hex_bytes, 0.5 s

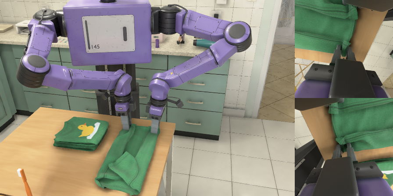R -100 687 979, 7 99 -7, -23 -5 -97, 21. L 21 687 951, -10 99 -3, 23 5 97, 21. Base. Camera 1504, -1 49 87, 100 2 0

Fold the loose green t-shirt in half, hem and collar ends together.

7FF82F8088187F9819F277FE7DB8088097FF801F12800800800
